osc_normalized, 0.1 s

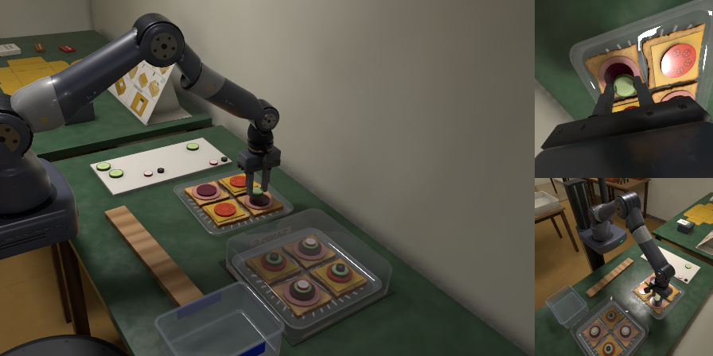R 647 -80 861, -1 0 -100, -100 3 1, 38. Base. Camera -27 -1044 1599, 51 69 -51, 83 -56 6

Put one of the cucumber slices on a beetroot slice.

[0.007, -0.009, -0.032, 0.004, -0.003, 0.000, 0.32, 0.000, 0.000, 0.000]
